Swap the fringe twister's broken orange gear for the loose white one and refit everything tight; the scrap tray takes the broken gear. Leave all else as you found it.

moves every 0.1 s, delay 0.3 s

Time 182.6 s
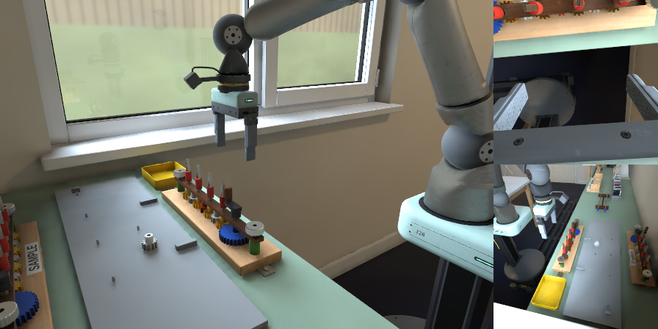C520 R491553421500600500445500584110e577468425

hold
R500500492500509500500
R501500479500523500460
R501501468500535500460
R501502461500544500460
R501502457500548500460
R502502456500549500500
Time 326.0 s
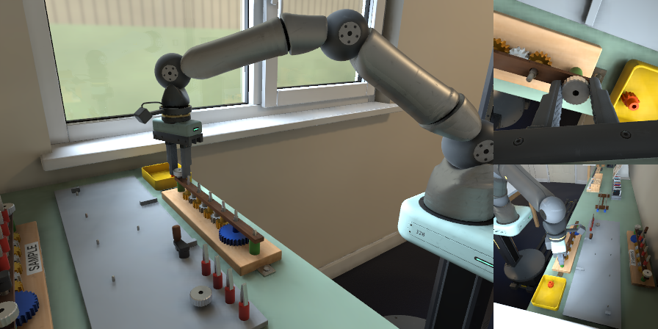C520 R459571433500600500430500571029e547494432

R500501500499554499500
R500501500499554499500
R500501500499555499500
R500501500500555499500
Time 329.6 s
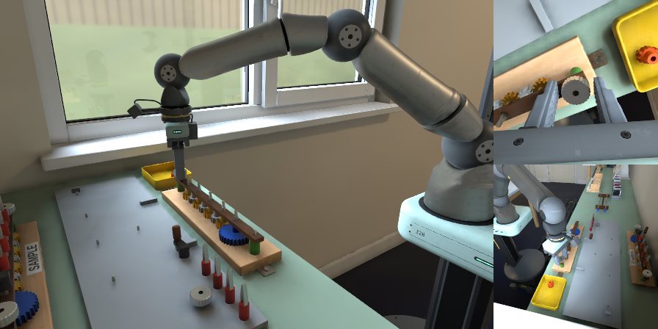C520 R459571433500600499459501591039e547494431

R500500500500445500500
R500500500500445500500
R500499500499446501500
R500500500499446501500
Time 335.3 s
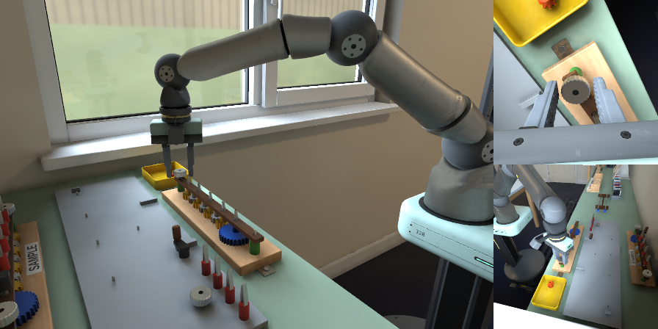C520 R459571433500600500595500532039e547495421

R500500500500446500500
R500500500500446500500
R500500501500445500500
R500500500500446500500
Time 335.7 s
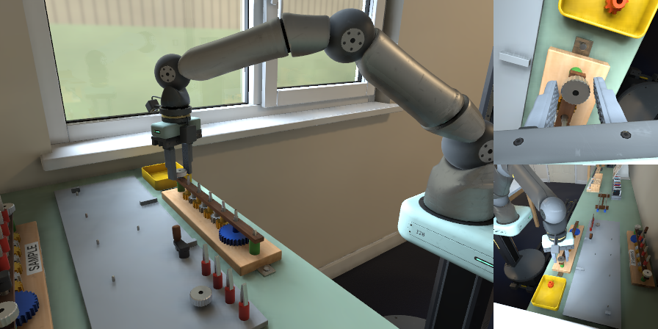C520 R459571433500600500540500592039e547494426

R500500500500446500500
R500500500500446500500
R500501500500445500500
R500500500500445500500
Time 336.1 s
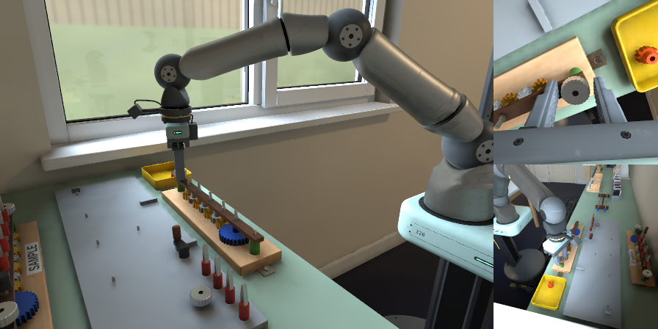C520 R459571433500600500459500591039e547494431

R500500500500445500500
R500500500500446500500
R500500500500446500500
R500500500500446500500
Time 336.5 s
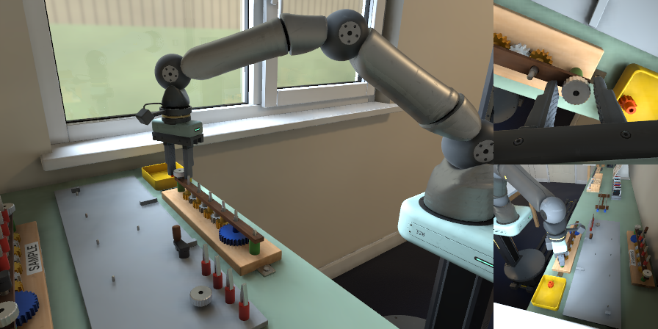C520 R459571433500600500405500530039e547494436

R500500500500446500500
R500500500500446500500
R500500500500449500500
R500500500500469500500
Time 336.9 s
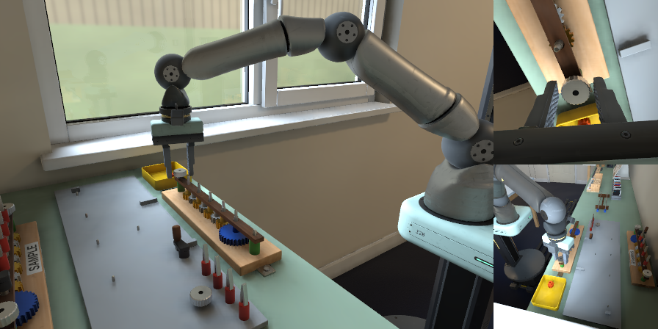C520 R459571433500600500414500450039e547495441

R500500499500490500500
R500500500
hold
R500500500500500500462
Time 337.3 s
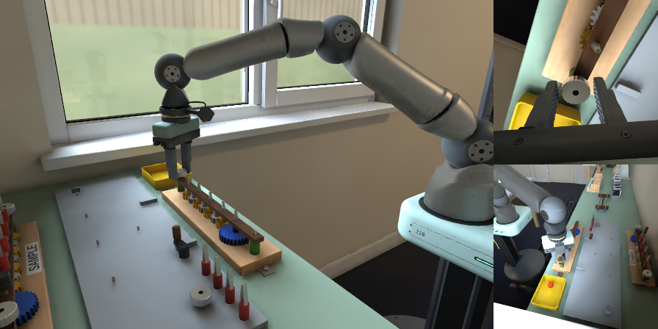C520 R459571433500600500456500410039e547496443

hold
hold
hold
R500500500499504500500
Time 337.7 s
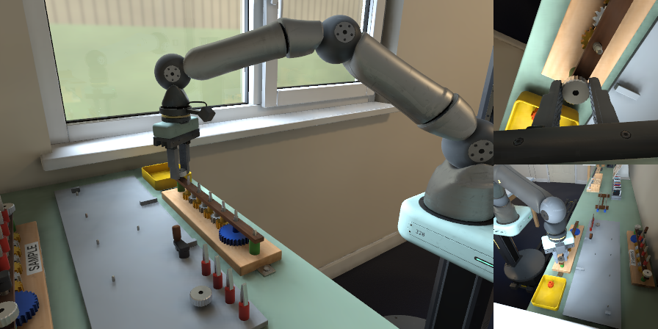C520 R459571433500600500456500410028e547496443

R500500500499522500500
R500500500500542500500
R500500500500550500500
R500500500500551500500
R500500500500552500500
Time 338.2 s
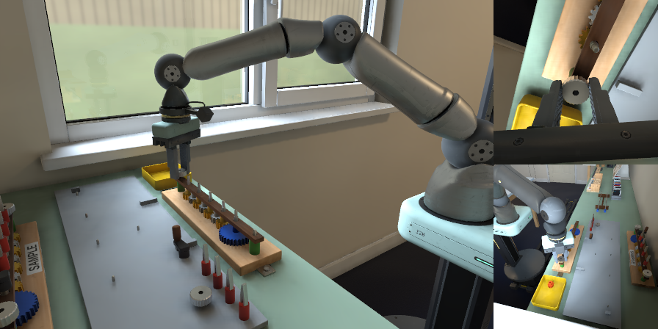C520 R459571433500600500437500423028e547496441

R500500500500552500500
R500500500500552500500
R500500500500551500500
R500500500500552500500
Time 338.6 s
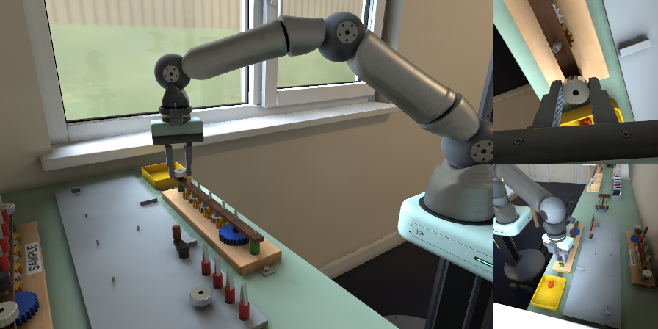C520 R459571433500600500400500491028e547494437

R500500500500552500500
R500500500500552500500
R500500500500551500500
R500500500500552500500
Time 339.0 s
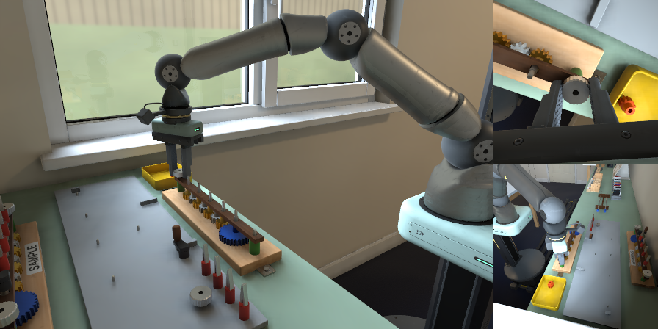C520 R459571433500600500424500565028e547494432

R500500500500552500500
R500500500500552500500
R500500500500551500500
R500500500500551500500
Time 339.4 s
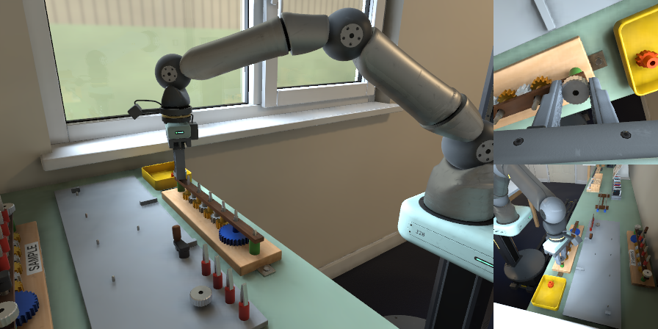C520 R459571433500600500492500600028e547494427

R500500500500552500500
R500500500500552500500
R500500500500552500500
R500500500500552500500
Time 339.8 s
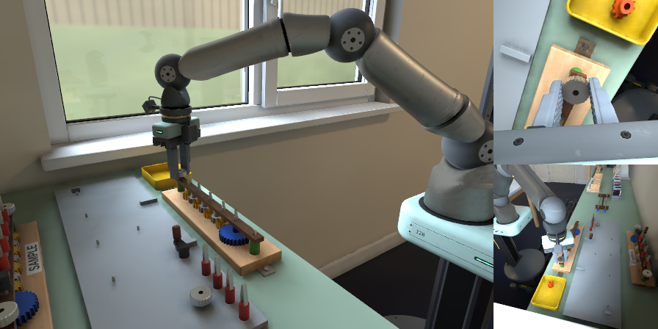C520 R459571433500600500565500576028e547495423

R500500500500552500500
R500500500500553500500
R500500500500498500500
hold
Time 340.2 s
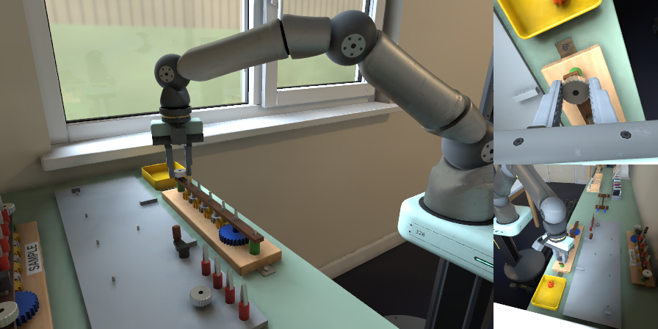C520 R459571433500600500600500508028e547496418

hold
hold
hold
R500500500500522500500
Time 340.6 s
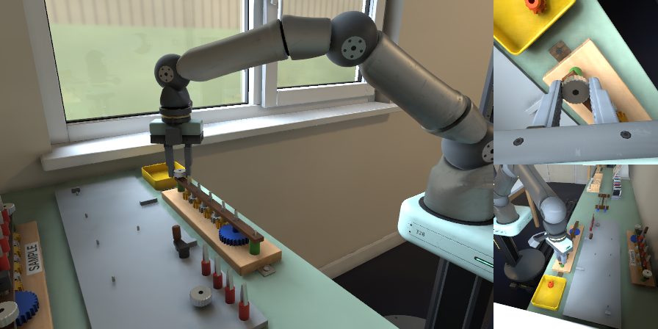C520 R459571433500600500600500499028e547496419

R500500500500541500500
R500500500500532500500
hold
R500500500500503500500
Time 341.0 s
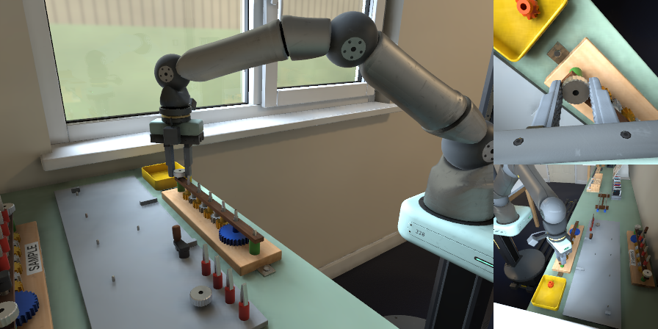C520 R459571433500600500595500470029e546497417

hold
hold
R500500500500500500512
hold
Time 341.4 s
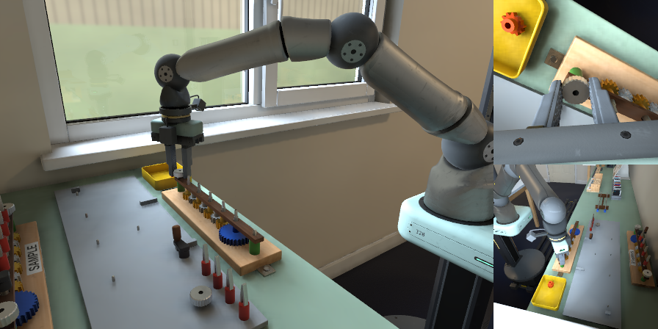C520 R459571433500600500591500459029e546497416

hold
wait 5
R500488500500499500500
R501477497500496500500
R504477486500486500500
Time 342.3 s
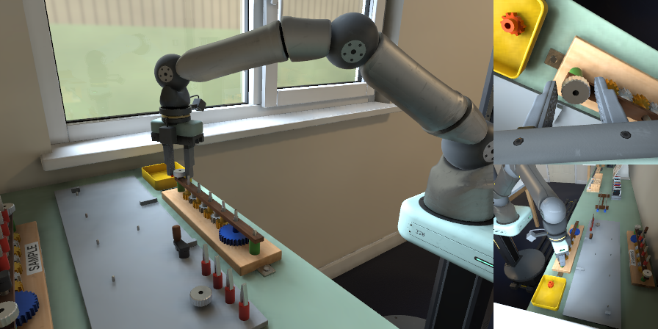C520 R459571433500600500591500459041e546497416

R506484473500475500500
R509489461500467500500
R512494453500462500500
R513498448500459500500
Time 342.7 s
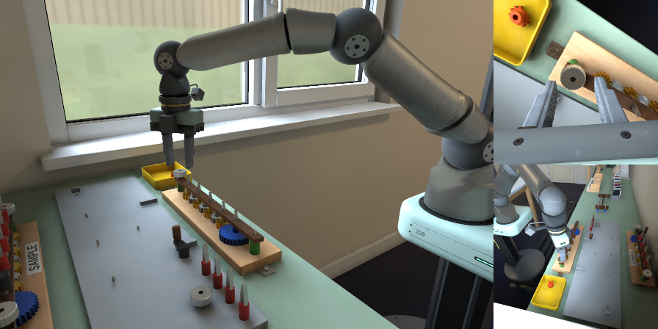C520 R460563428500600500597500474041e549493415

R513500449500459500500
R512501450500459500500
R512502449500459500500
R512503449500459500500
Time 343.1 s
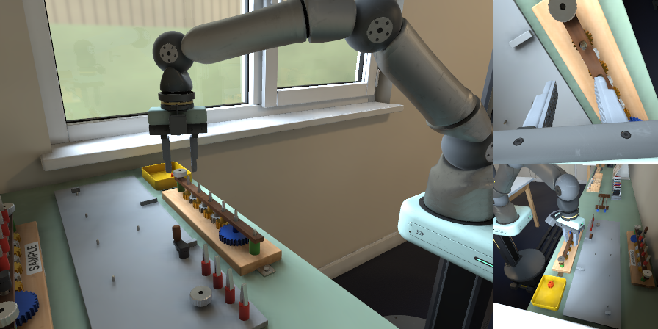C520 R465561408500600500595500532041e555488409

R513505449500459500500
R513506450500460500500
R513505450500459500500
R512506450500459500500
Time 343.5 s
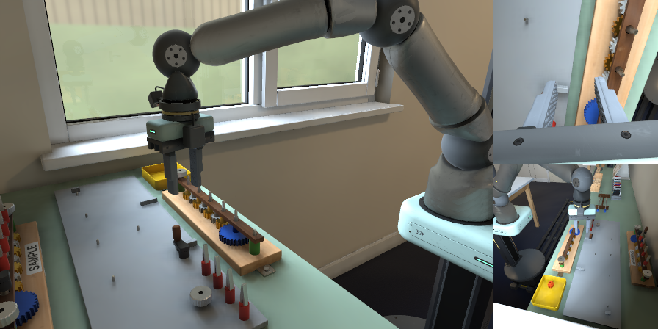C520 R471562385500600500557500582041e558487403

R512506450500460500500
R512507452500461500500
R511507455500464500500
R509506464500470500500
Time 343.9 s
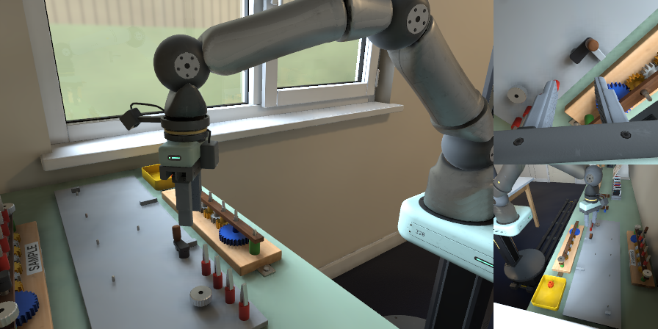C520 R477565363499600500498500600041e559490396

R507505473500477500500
R503502485500488500500
hold
hold
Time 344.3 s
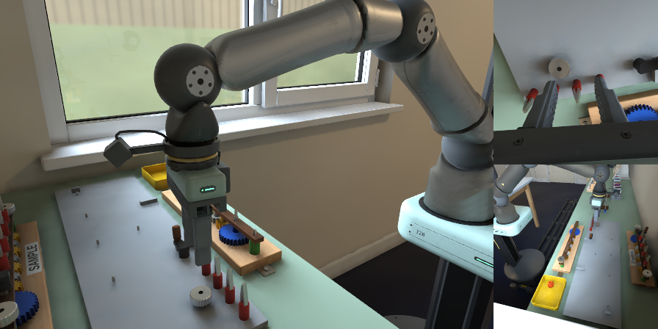C520 R481567345499600500449500586041e558494390

hold
R500511500
R500522500
R500526500
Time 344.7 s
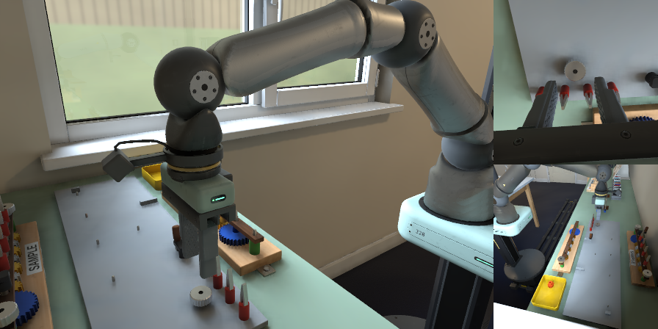C520 R482568342500600500444500583041e558495390

R500525501
R500521500
R500516500
R500507500
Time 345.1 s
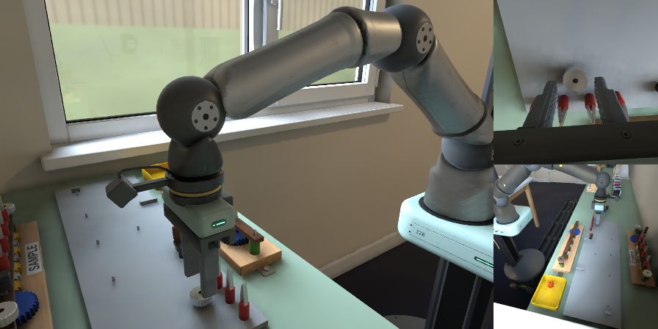C520 R482578343500600500444500583041e556497389

hold
R500500500
R500500500500500500460
hold
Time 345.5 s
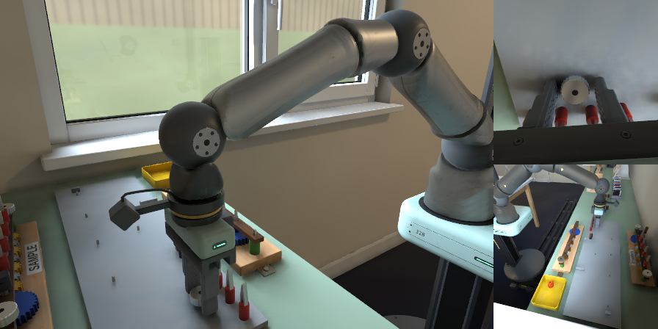C520 R482582343500600500444500583041e556498389

hold
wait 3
R500486500
R500472500500499500500
R501465500500494500500
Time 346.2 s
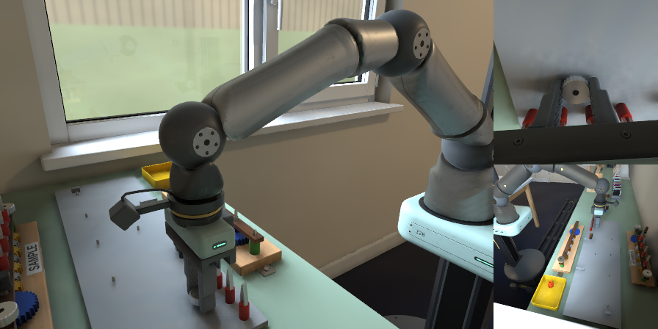C520 R482582343500600500444500583028e556498389

R501466502500486499500
R504471507500470499500
R509478512500455500500
R513485517500449500500
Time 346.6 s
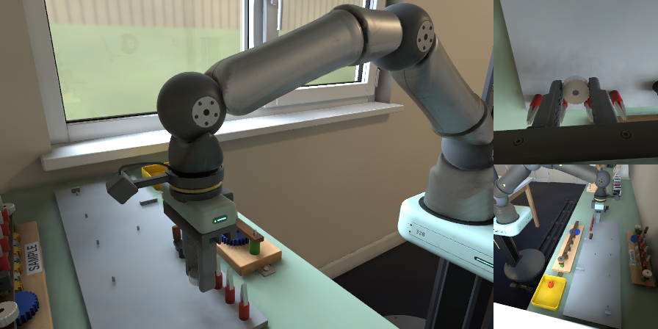C520 R482570343500600500438500579028e558495391

R514489520500449500500
R515493521500449500500
R516495521500448500500
R516497521500448500500
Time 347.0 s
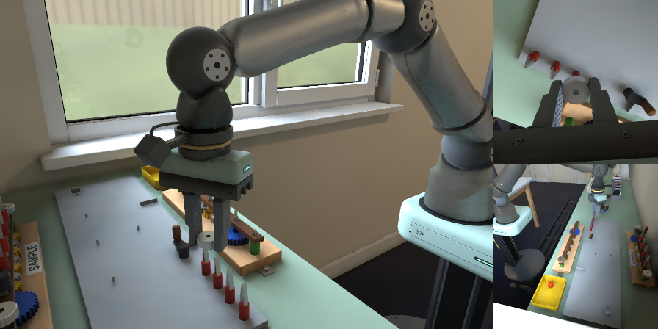C520 R486562349500600500403500523028e561486400

R516500522500448500500
R516502522500448500500
R515504521500448499500
R514508519501448500500
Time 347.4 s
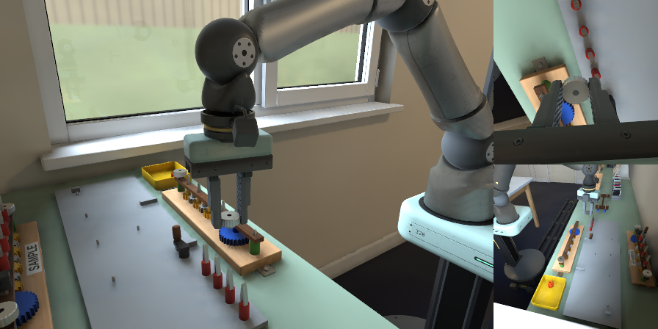C520 R493560358500600500415499447028e565478411

R512513517500452500500
R508515511500466500500
R503516504500481500500
R501510499500492500500
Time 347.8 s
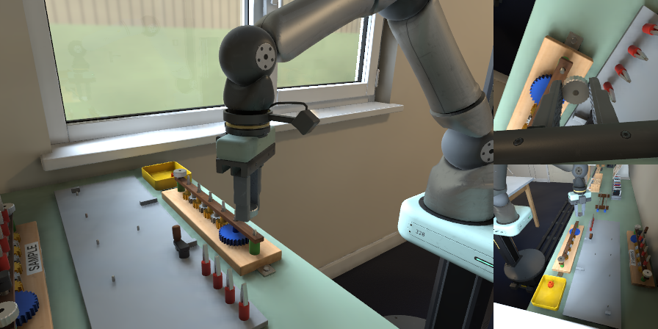C520 R500563367500600500478500402028e568474420

R500503500
hold
hold
R499502500
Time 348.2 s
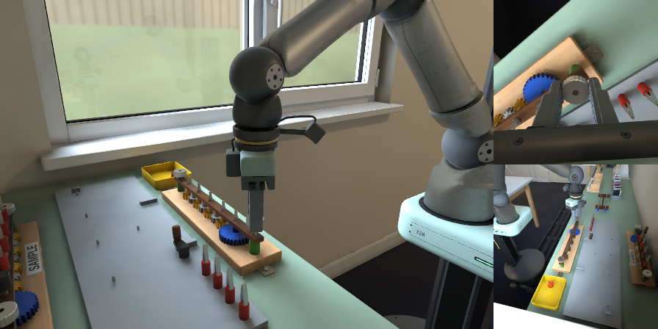C520 R501568369500600500504500400028e567475421

R499503500
R499504500
R500504500
R500505500
R500505501
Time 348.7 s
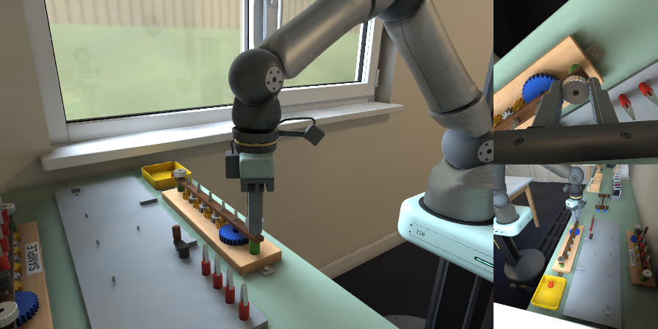C520 R501569369500600500503500400028e566476421

hold
hold
R500501501500523500500
R500502501500546500500
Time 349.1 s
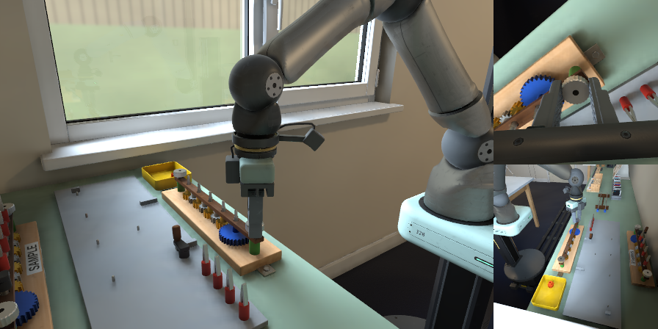C520 R501570369500600500503500400028e566476421

R500502500500554499500
R500502500500555499500
R500502501500555500500
R499502501500555500500
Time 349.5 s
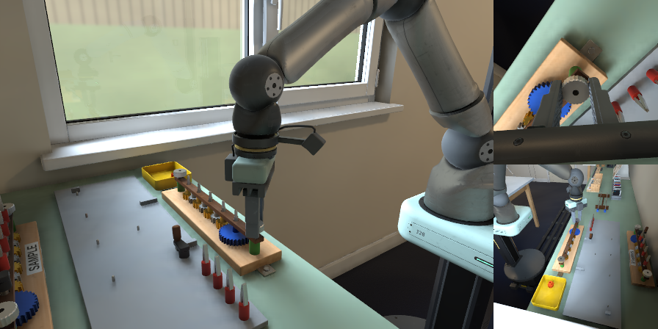C520 R501570369500600500460500408028e568475418

R499502501500556500500
R499502500500556500500
R499502500500555500500
R499502500500555500500
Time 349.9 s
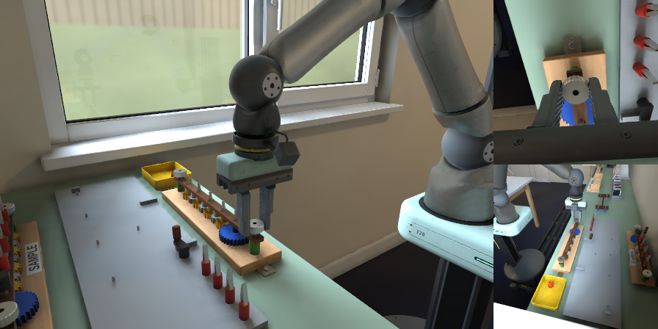C520 R501570369500600499405500467028e571474412

R499502500500555499500
R499502500500555499500
R499502501500555500500
R499502501500556500500
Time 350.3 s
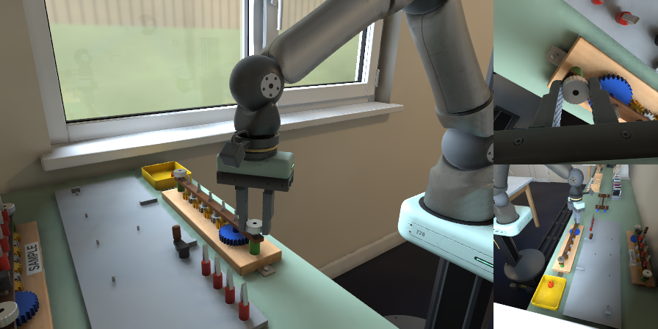C520 R501570369500600500413500549028e573473407

R499502501500555500500
R499502501500555500500
R499502501500555500500
R499502501500556500500
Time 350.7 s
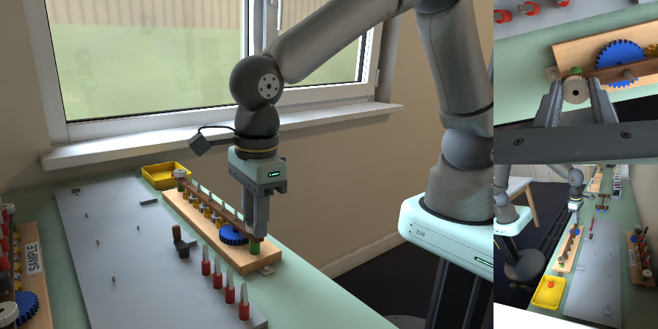C520 R501570369500600500478500597028e576473402

R499502501500556500500
R499502501500555500500
R499502501500555500500
R499502501500555500500
